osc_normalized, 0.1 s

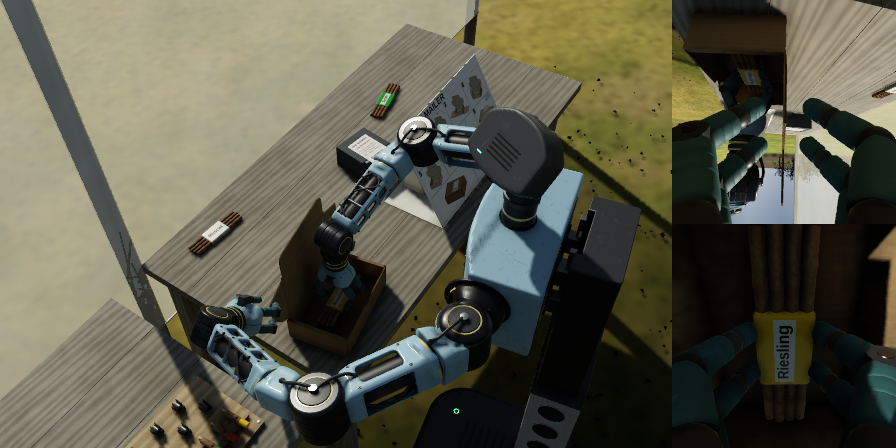R 442 2 53, 0 0 -100, -100 0 0, 39, tips 19 -27 130, 19 28 131, -19 28 131, -19 -27 131. L 524 199 206, -2 -72 -69, 100 0 -3, 28, tips 19 22 131, 19 -22 131, -19 -22 131, -19 22 131. Base. Camera -68 917 1495, 32 -58 -75, -90 -43 -6

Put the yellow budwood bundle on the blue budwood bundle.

[0.002, -0.003, -0.004, 0.000, 0.000, 0.000, 0.58, 0.000, 0.000, 0.000, 0.000, 0.000, 0.000, 0.000, 0.000, 0.000, 0.000, 0.000, 0.000, 0.000, 0.000, 0.000, 0.000, 0.000, 0.000, 0.49, 0.000, 0.000, 0.000, 0.000, 0.000, 0.000, 0.000, 0.000, 0.000, 0.000, 0.000, 0.000, 0.000, 0.000, 0.000]
